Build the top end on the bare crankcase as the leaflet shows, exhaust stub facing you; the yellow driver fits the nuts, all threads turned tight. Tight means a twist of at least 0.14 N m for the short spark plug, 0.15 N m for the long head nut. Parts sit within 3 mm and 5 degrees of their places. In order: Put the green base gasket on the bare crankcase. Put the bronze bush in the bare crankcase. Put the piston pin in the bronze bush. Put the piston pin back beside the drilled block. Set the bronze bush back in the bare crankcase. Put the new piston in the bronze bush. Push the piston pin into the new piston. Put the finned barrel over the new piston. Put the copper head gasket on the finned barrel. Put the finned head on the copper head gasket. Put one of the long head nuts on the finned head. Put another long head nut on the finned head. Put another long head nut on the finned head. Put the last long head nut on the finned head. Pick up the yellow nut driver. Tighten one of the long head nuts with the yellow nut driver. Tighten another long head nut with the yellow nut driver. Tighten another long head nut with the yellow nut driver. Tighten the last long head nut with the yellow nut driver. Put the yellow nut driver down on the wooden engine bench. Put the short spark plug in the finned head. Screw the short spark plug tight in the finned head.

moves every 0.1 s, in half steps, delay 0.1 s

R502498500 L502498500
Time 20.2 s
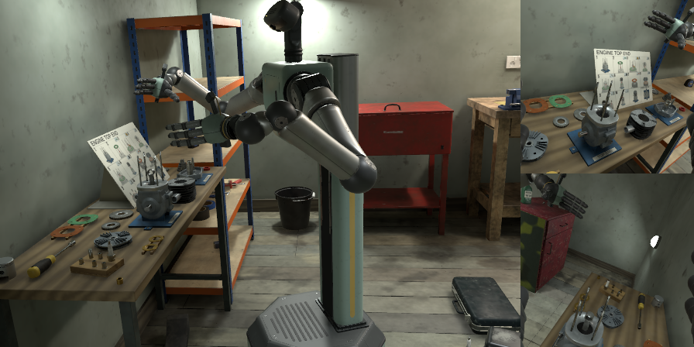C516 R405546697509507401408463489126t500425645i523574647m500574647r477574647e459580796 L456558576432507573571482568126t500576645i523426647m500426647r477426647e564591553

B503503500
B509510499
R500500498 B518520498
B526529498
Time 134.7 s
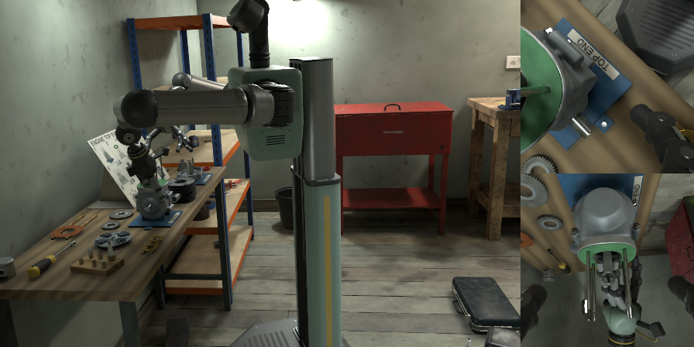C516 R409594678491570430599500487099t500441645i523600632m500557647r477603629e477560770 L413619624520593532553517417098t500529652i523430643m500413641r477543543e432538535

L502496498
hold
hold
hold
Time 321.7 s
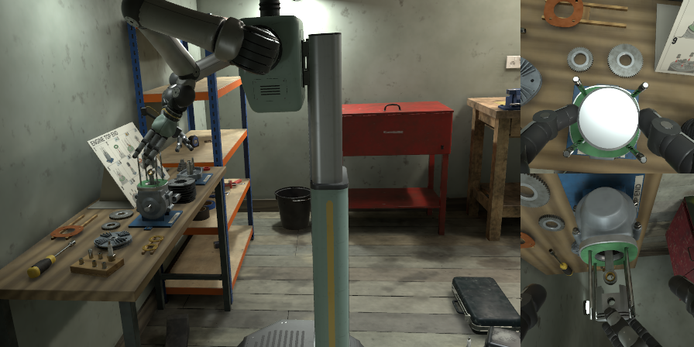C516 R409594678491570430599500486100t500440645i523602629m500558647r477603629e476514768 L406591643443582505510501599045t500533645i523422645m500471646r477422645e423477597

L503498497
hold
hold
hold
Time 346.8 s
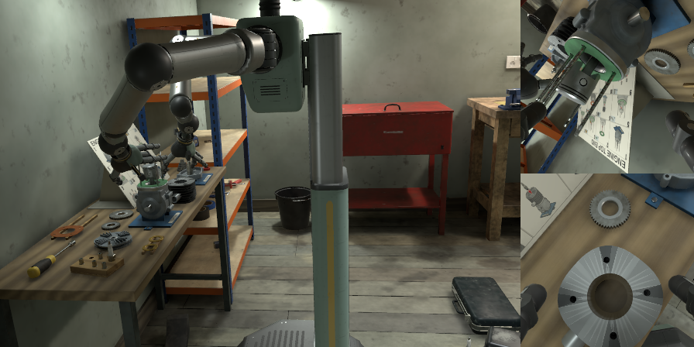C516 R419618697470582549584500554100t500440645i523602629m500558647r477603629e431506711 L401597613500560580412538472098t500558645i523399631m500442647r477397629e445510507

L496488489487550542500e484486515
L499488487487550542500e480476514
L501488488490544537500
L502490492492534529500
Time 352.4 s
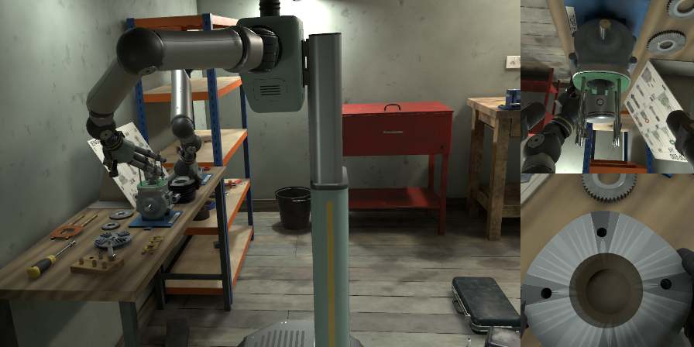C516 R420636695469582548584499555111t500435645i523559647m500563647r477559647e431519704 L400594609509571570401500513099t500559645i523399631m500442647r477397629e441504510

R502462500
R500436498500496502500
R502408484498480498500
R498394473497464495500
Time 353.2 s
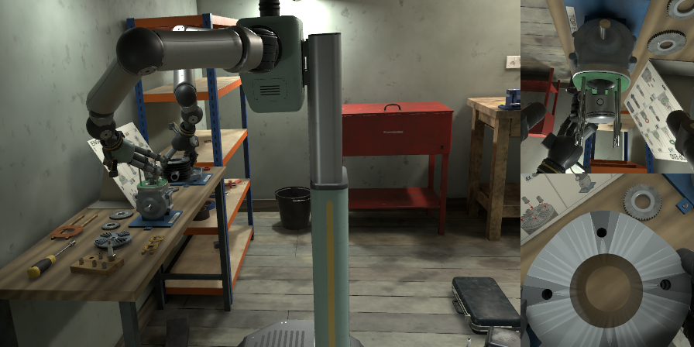C516 R418607687460586531558498582111t500435645i523559647m500563647r477558647e435491716 L400594609509571570401500513099t500559645i523399631m500442647r477397629e441504510

R492404463493448492500e549424564
R492402463493448494500e557432566
R492400461493448496500e561442567
R492404461494450499500e560454563 L504498501
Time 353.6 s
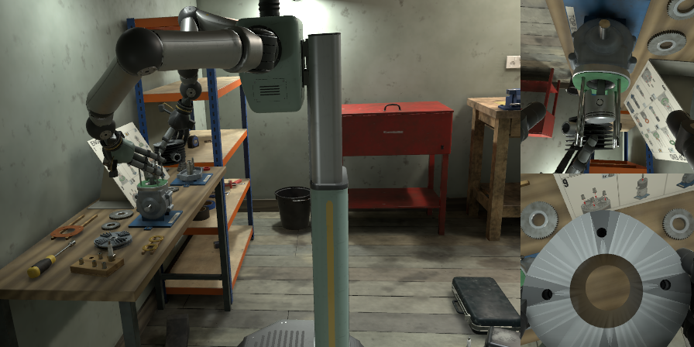C516 R415588679456589511522499598111t500435645i523559647m500563647r477558647e446476730 L399594610509571570401500513099t500559645i523399631m500442647r477397629e441504510

R491412457495448503500e554466551
R489426450495448505500e544480543
R483446439494448509500e522496521
R479466428495450511500e501510504
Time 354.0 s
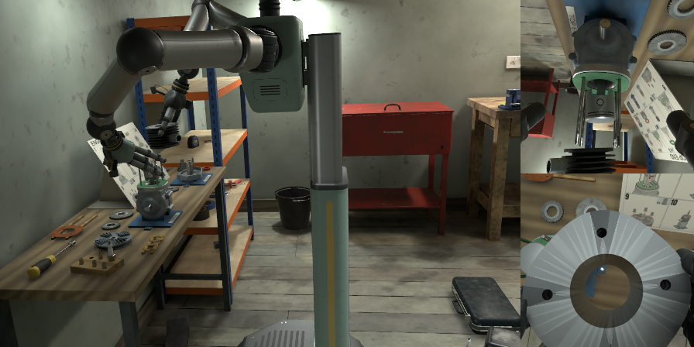C516 R412572668454588491483501599110t500435645i523559647m500563647r477558647e454471739 L400594610509571570401500513099t500559645i523399631m500442647r477397629e441504510

R477484417495450513500e486522491
R478492415495452513500e480528489
R481494428495460513500e480524487
R490494451496472509500e486520491
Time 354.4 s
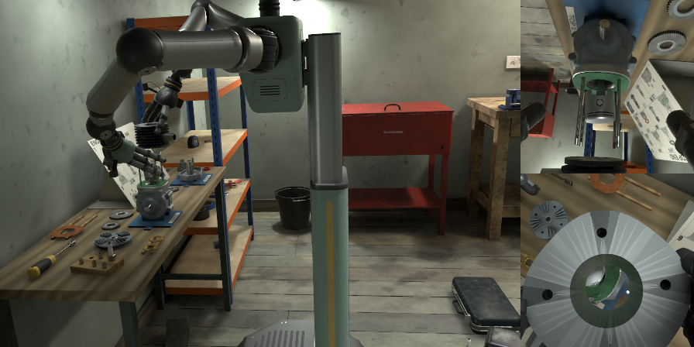C516 R406571650453584472448500586110t500435645i523559647m500563647r477558647e450475736 L399594610509571570401500513099t500559645i523399631m500442647r477397629e441504510

R499492477497486505500e493514494
Re500506500
hold
hold
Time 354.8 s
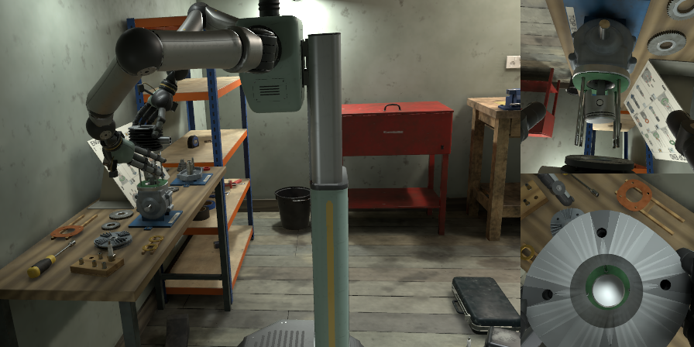C516 R405571645454582467441499580110t500435645i523559647m500563647r477558647e449477736 L400594610509571570401500513099t500559645i523399631m500442647r477397629e441504510

R505500497505500495500
R506508491510498492500
R506504491508498493500
hold
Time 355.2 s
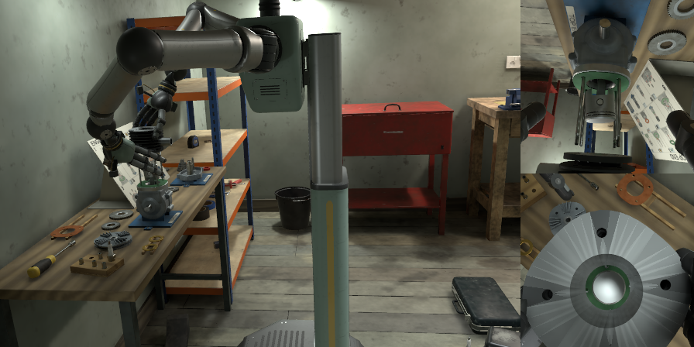C516 R405574644457585470440498580110t500435645i523559647m500563647r477558647e446476731 L399594610509571570401500513099t500559645i523399631m500442647r477397629e441504510

R505490503
hold
hold
hold
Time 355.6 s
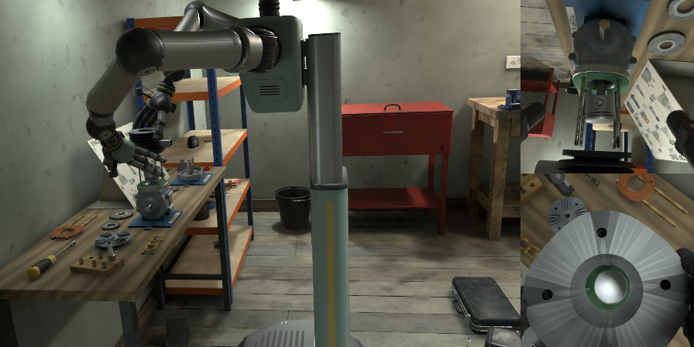C516 R405574644458586470440498580110t500435645i523559647m500563647r477558647e446476731 L400594610509571570401500513099t500559645i523399631m500442647r477397629e441504510

hold
hold
R505492503500502502500
R507494506
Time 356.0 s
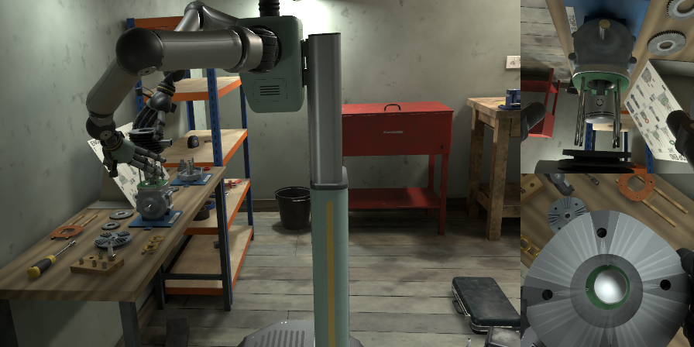C516 R405574644458586470440498580110t500435645i523559647m500563647r477558647e446476731 L399594609509571570401500513099t500559645i523399631m500442647r477397629e441504510

R507496506
R505496503
R505496503
R506498501
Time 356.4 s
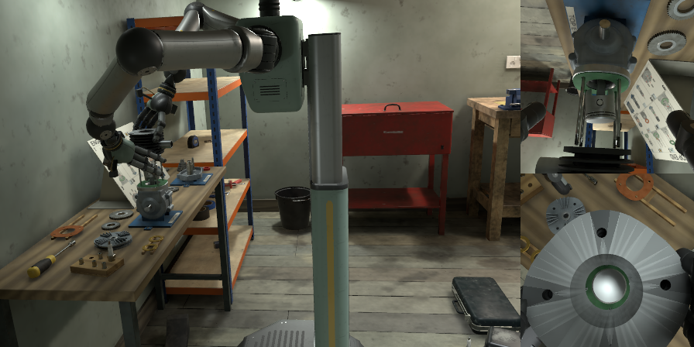C516 R405575644457586471441498580110t500435645i523559647m500563647r477558647e446477731 L400594610509571570401500513099t500559645i523399631m500442647r477397629e441504510

R506500501
R506500501e497502493
R505500503e498502491
R505500503500500500500e497504493
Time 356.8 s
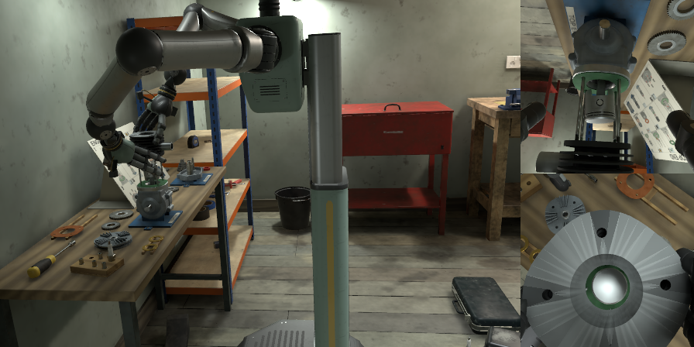C516 R405577644457586471441498581110t500435645i523559647m500563647r477558647e445478730 L399594610509571570401500513099t500559645i523399631m500442647r477397629e441504510

R505500503e498508500
R503498503e498510500
R503500503e498506498
R505500503e498506498
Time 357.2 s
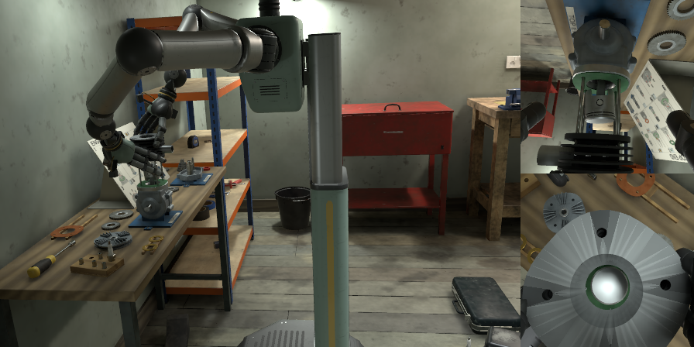C516 R405579644457586471441498581110t500435645i523559647m500563647r477558647e444479730 L400594610509571570401500513099t500559645i523399631m500442647r477397629e441504510

R505500503e498506498
R505500503t500532501m500483502r500483501e498506498
R505498503e498506498
R505496503e500506500
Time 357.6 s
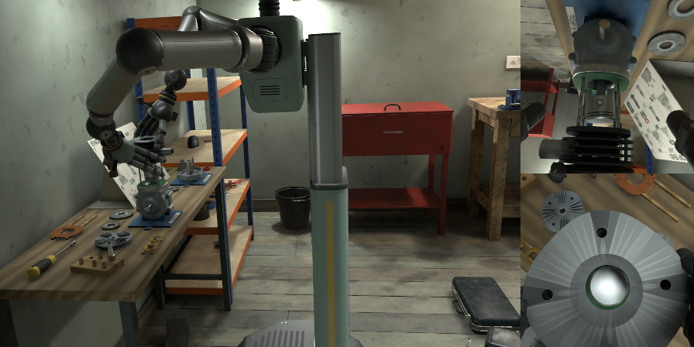C516 R405582644457586471441497581110t500435645i523559647m500563647r477558647e443481730 L400594610509571570401500513099t500559645i523399631m500442647r477397629e441504510

R505494503e500504498
Re498500498
hold
hold
hold
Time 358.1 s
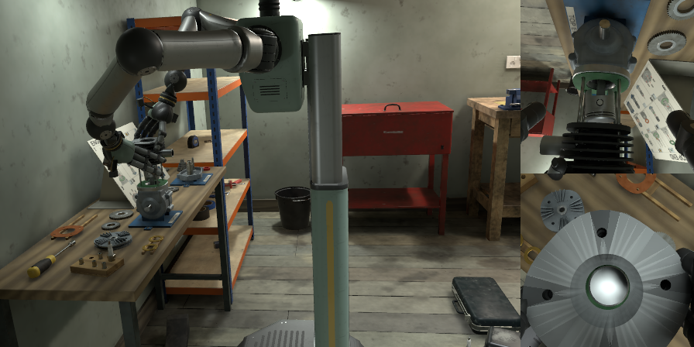C516 R405582644457586471441497581110t500435645i523559647m500563647r477558647e443481730 L400594610509571570401500513099t500559645i523399631m500442647r477397629e441504510

hold
R505488503
hold
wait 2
L506506510506500499500t500496500i500498498m500503500
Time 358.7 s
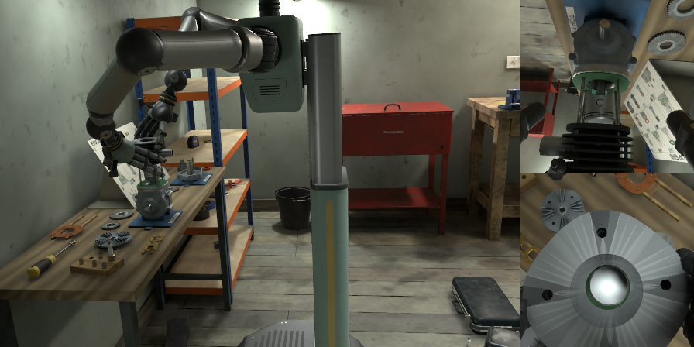C516 R405582644457586471441498580110t500435645i523559647m500563647r477558647e444481730 L400594610509571570401500513099t500559645i523399631m500442647r477397629e441504510

L508516520517500498500t500494500m500507500
R506490501 L512526529528500496500m500505500
L512532538533500497500t500497500m500505500
L513536542538500496500m500505500
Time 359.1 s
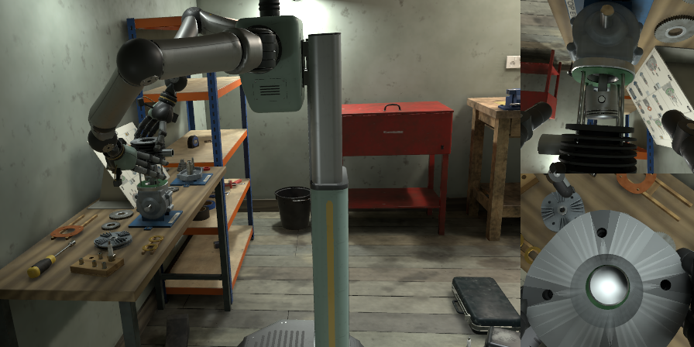C516 R406582644457586471441498580110t500435645i523559647m500563647r477558647e444481730 L401600616511556582401500513089t500554645i523400632m500448647r477397629e440513511

L515536544538500496500
L515534551531500497500t500498500
L514528556521500497500t500496500
L512520558511498496500t500498500
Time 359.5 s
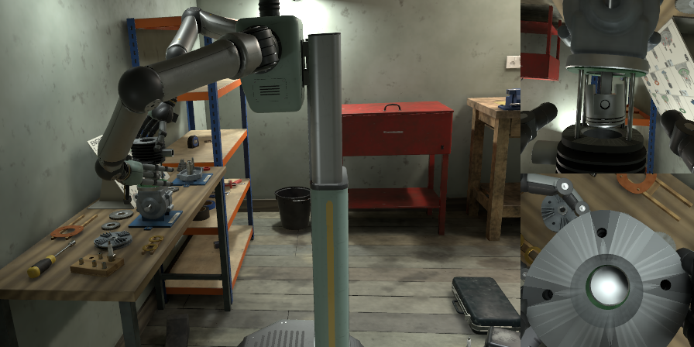C516 R406582644457586471441498581110t500435645i523559647m500563647r477558647e444481730 L403607627513536592401501514083t500553645i523400632m500452647r477397629e438527517

L512514556505498497500t500497500i500498498m500506500r500501501e478526536
L513512554501500496500t500500499i500497497m500501500r500500501
L509510551t500499500m500501500
L509508541498498498500t500499500m500497500
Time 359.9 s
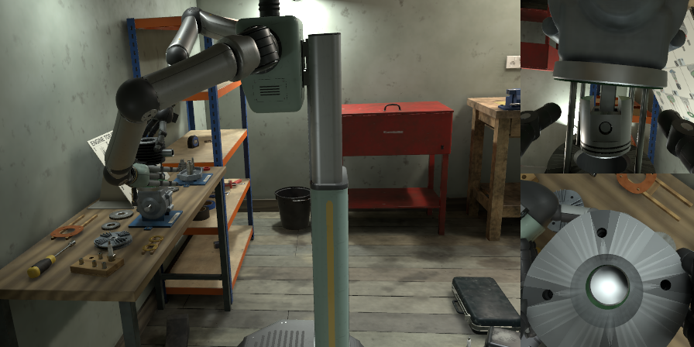C516 R406582644457586471441498580110t500435645i523559647m500563647r477558647e444481730 L405610638514534593401503514079t500551645i523401632m500454647r477397629e433532524

L510506531m500498500
L507502516r500499499
hold
L502498498500500500500r500498498
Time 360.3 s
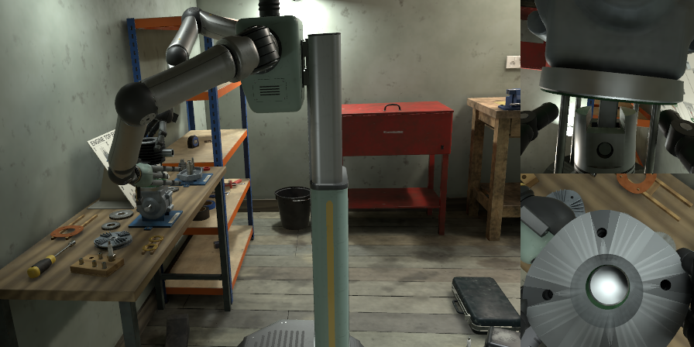C516 R406582644457586471441498580110t500435645i523559647m500563647r477558647e444481730 L406611642513534593401504513080t500550645i523401632m500452647r477399631e432534526

hold
L504498501
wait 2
L504496501
L506496501
hold
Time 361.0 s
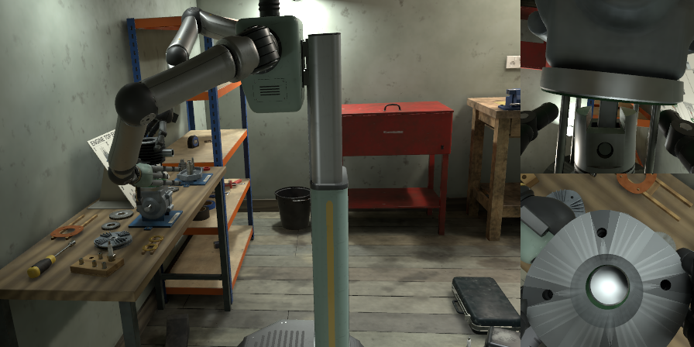C516 R406582644457586471441498580110t500435645i523559647m500563647r477558647e444481730 L406611642514534593401504513080t500550645i523401632m500452647r477399631e432534526

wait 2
Lt500497500i500497497m500503500r500498498
Lt500495500m500505500
hold
Lm500505500
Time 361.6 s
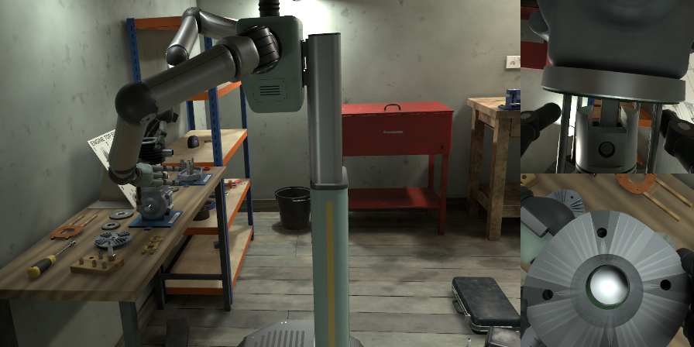C516 R406582644457586471441498580110t500435645i523559647m500563647r477558647e444481730 L406611642514534593401504513073t500547645i523401633m500456647r477400631e432534526

Lt500498500m500505500
Lt500498500m500505500
Lt500497500m500505500
Lt500496500m500505500
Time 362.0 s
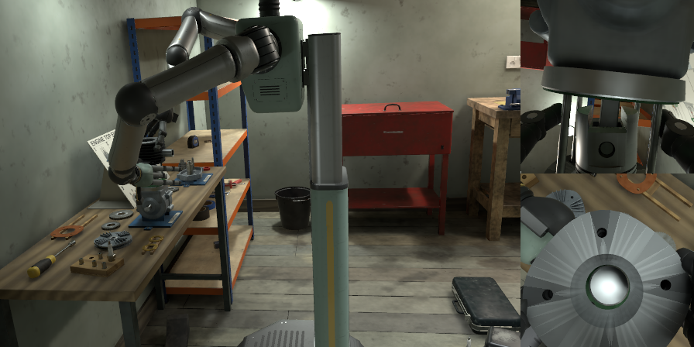C516 R406582644457586471441498580110t500435645i523559647m500563647r477558647e444481730 L406611642514534593401504513066t500545645i523401633m500462647r477400631e432534526

Lt500496500m500505500
Lt500496500m500505500
Lt500495500m500505500
Lt500495500m500505500
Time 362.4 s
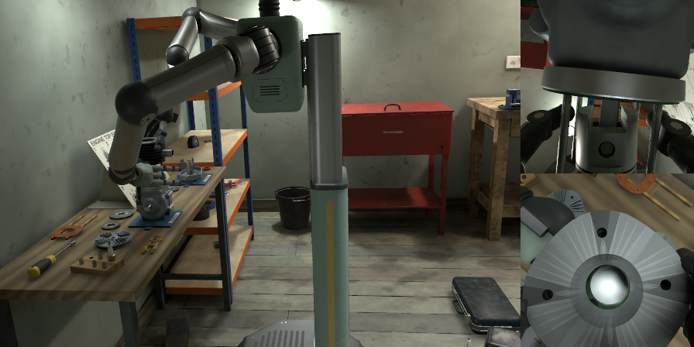C516 R406582644457586471441498580110t500435645i523559647m500563647r477558647e444481730 L406611642514534593401504513056t500541645i523401633m500467647r477400631e432534526

Lt500495500m500505500
Lt500495500m500505500
Lt500495500m500500499
Lt500495500m500499500
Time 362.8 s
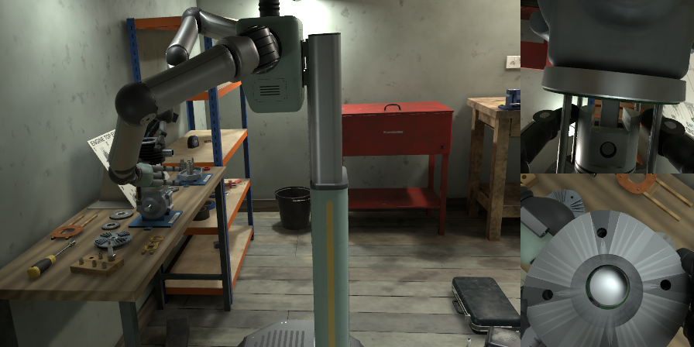C516 R406582644457586471441498580110t500435645i523559647m500563647r477558647e444481730 L406611642514534593401504513048t500536645i523401633m500470647r477400631e432534526

Lt500499499m500503499
Lt500496499i500498498m500510498r500500499
Lt500497499i500501501r500502502
Li500502502r500504503
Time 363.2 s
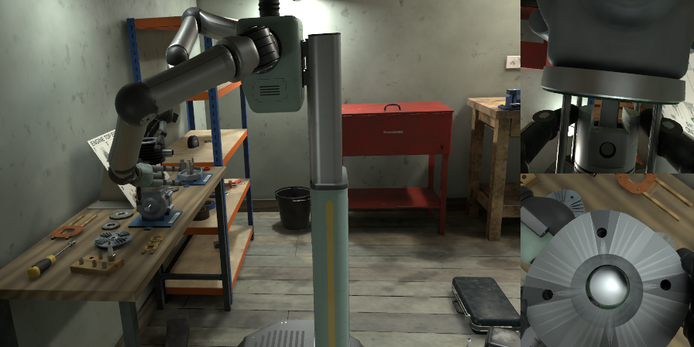C516 R406582644457586471441498580110t500435645i523559647m500563647r477558647e444481730 L406611642514534593401504513046t500535645i523402634m500471646r477402633e432534526

Li500503502r500503502
Lm500507499
Li500502501r500504503
Li500504503r500506504
Li500506504
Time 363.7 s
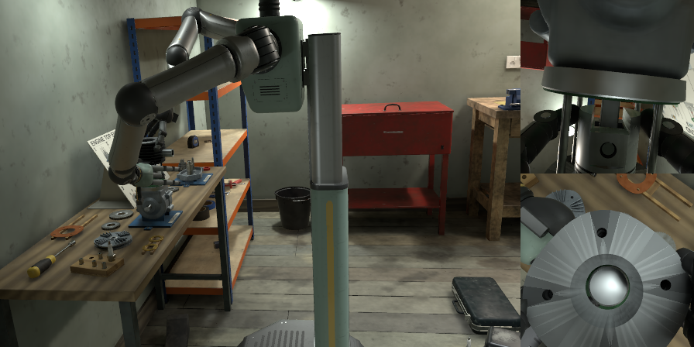C516 R406582644457586471441498580110t500435645i523559647m500563647r477558647e444481730 L406611642514534593401504513046t500535645i523406636m500471647r477406637e432534526

R503492503
R503494503 Li500503502r500503502
R503496503 Li500502501
R504500501
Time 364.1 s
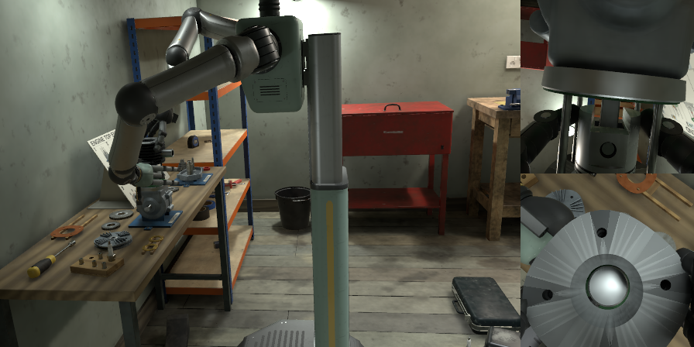C516 R405583644457586471441498580110t500435645i523559647m500563647r477558647e443482730 L406611642514534593401504513046t500535645i523411640m500471647r477412640e432534526

R504502501
R505500503
R505498503
R505500503
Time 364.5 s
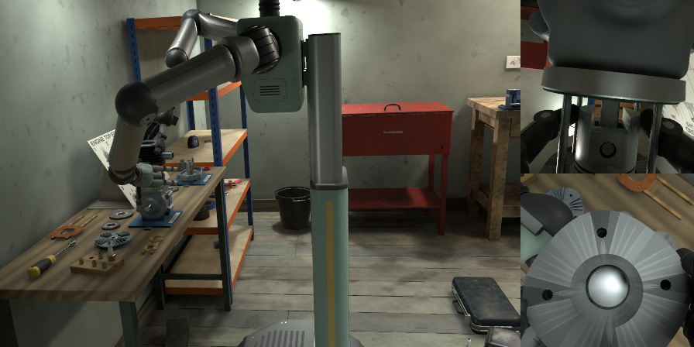C516 R405585644457586471441498580110t500435645i523559647m500563647r477558647e443483730 L406611642514534593401504513046t500535645i523413640m500471647r477413641e432534526

R504502501
R504500501
R503498503
R505496503t500533501i500483501m500484501
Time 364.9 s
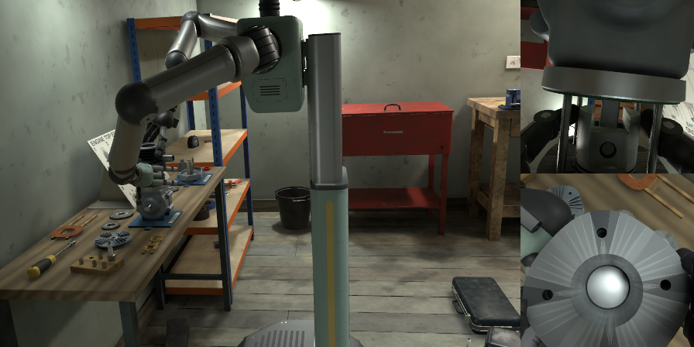C516 R405587644458586471441498580110t500435645i523559647m500563647r477558647e442485730 L406611642514534593401504513046t500535645i523413640m500471647r477413641e432534526

hold
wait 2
Lt500498500m500504500
Lt500501500m500501500
Lm500499500
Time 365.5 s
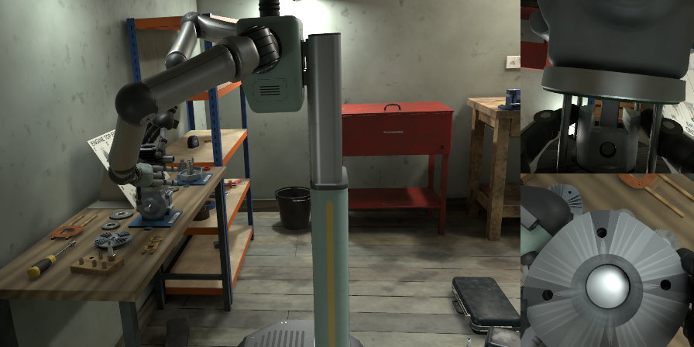C516 R406588644458586471441498580111t500435645i523559647m500564646r477558647e442485730 L406611642514534593401504513049t500536645i523413640m500469647r477413641e432534526

Lt500501500
Lt500501500m500499500
Lt500502500m500499500
Lt500505500i500499499m500495500r500499499
Lt500508500i500492495m500490500r500492495
Lt500511500i500489492m500488500r500489492
Lt500512500i500489492m500487500r500489492
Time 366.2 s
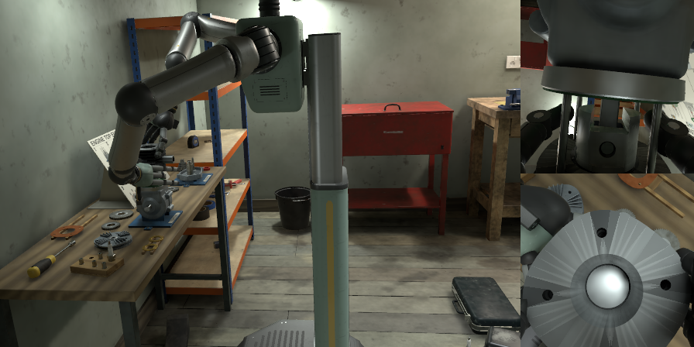C516 R406588644458586471441498580111t500435645i523559647m500564646r477558647e442485730 L406611642514534593401504513064t500542645i523406636m500461647r477405636e432534526

Lt500512500i500492494m500488500r500495496
Lt500507500i500495496r500493494
Lt500503500r500496496
Li500499499r500497497
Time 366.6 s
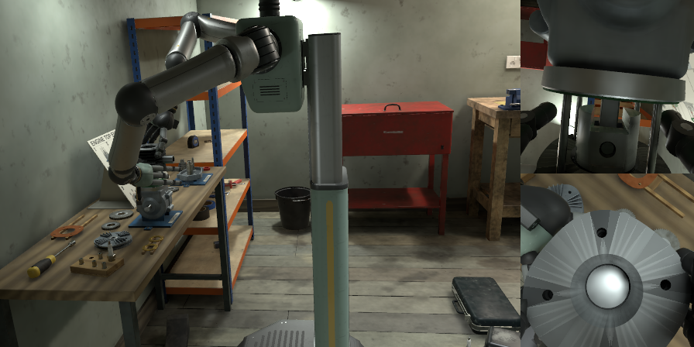C516 R406588644458586471441498580111t500435645i523559647m500564646r477558647e442485730 L406611642514534593401504513084t500552645i523399630m500450647r477399631e432534526

hold
Li500499499
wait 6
L501496494
L500492484500500502500
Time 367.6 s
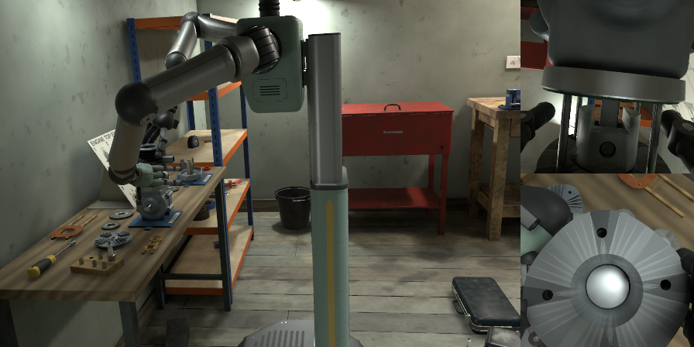C516 R406588644458586471441498580111t500435645i523559647m500564646r477558647e442485730 L406611642514534593401504513085t500552645i523397629m500450647r477398629e432533526

L499488469
L498484454501500504500
L496482446
L496484444501500504500
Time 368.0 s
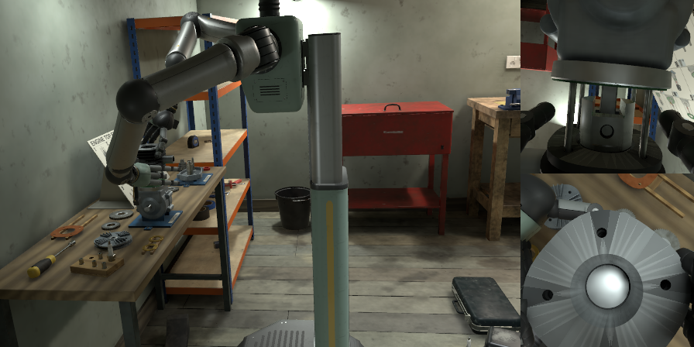C516 R406588644458586471441498580111t500435645i523559647m500564646r477558647e442485730 L405609634513534593401502513085t500552645i523397629m500449647r477398629e436530520

L496484452
L498486465
L499490477500502502500
hold
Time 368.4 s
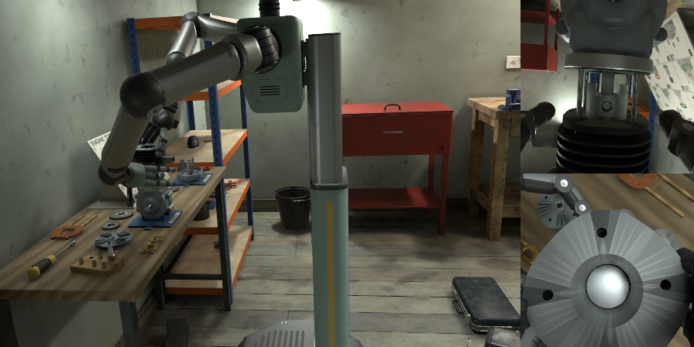C516 R406588644457586471441498580111t500435645i523560647m500564646r477558647e442485730 L404606624512534593401500513085t500552645i523397629m500449647r477398629e439527515

hold
hold
hold
hold
R504492501
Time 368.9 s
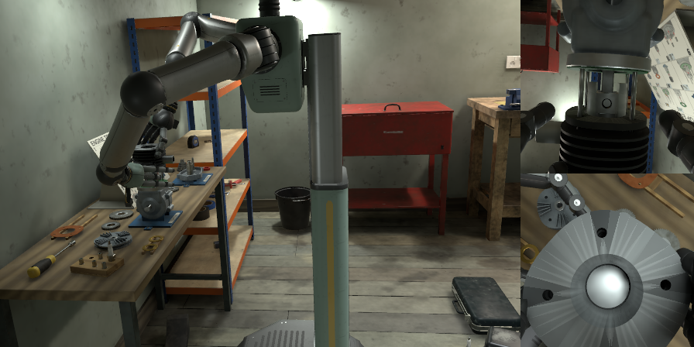C516 R406588644458586471441498580111t500435645i523560647m500564646r477558647e442485730 L403606624513534593401500513085t500552645i523397629m500449647r477398629e439527515

R504494501
R505498503
R505500503
R505502503
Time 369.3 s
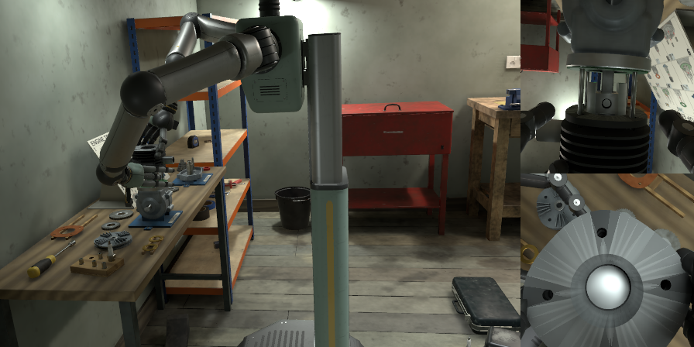C516 R406589644457586471441498580111t500435645i523560647m500564646r477558647e442487730 L403606624513534593401500513085t500552645i523397629m500449647r477398629e439527515

R503502503
R503500503
R506500501e496504491
R506500501e496504491
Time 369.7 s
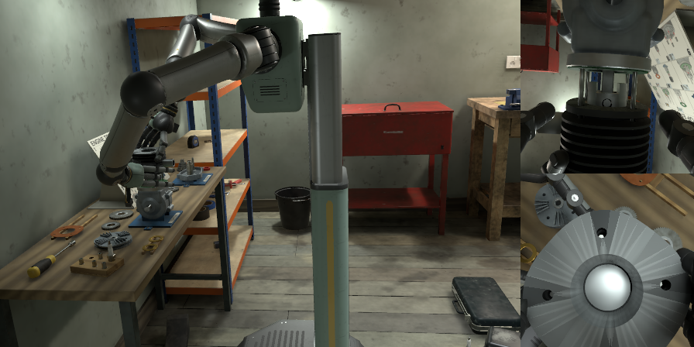C516 R405591644457586471441498580111t500435645i523560647m500564646r477558647e441488729 L403606624513534593401500513085t500552645i523397629m500449647r477398629e439527515

R505500503e498506498
R505500503e500504500
R505500503e498508498
R503500503e498506498
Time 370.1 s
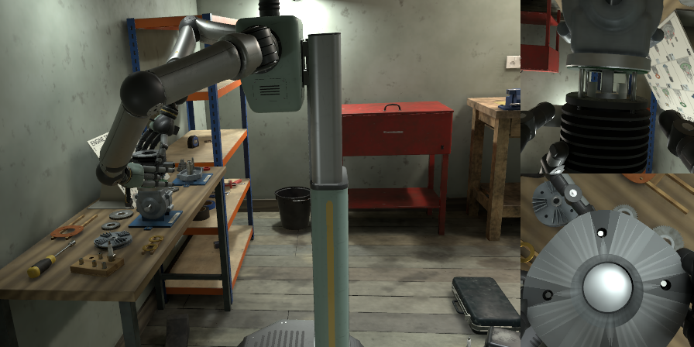C516 R406594644457586471441498581111t500436645i523560647m500564646r477558647e440489729 L403606624513534593401500513085t500552645i523397629m500449647r477398629e439527515

R503500503e498506498
R506500501e497510495
R506500501e498512500
R503500503e498508498
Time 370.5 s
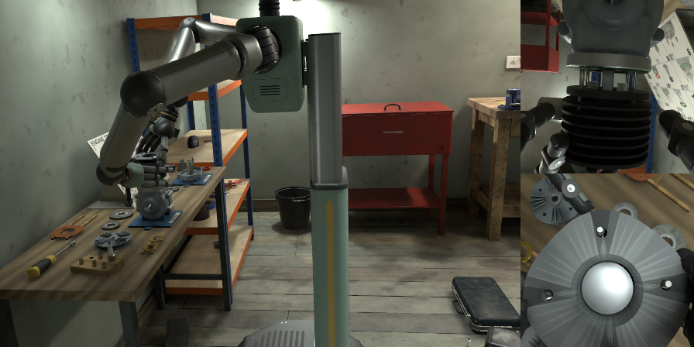C516 R406596644457586472441497581111t500436645i523560647m500564646r477558647e440492728 L403606624513534593401500513085t500552645i523397629m500449647r477398629e439527515

R503500503m500483502r500484501e498506498
R506500501e498506498
R506500501e498506498
R505502503e498508498
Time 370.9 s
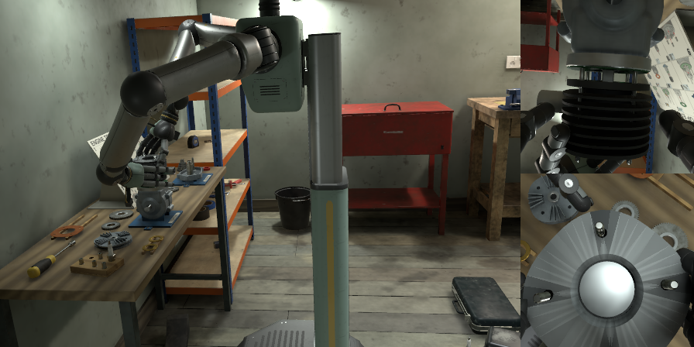C516 R406599644457586471441497581111t500436645i523560647m500564646r477558647e439493728 L403606624513534593401500513085t500552645i523397629m500449647r477398629e439527515

R503500503e500508502
R503500503e497508495
R505498503e497508495
R505498503e498506498
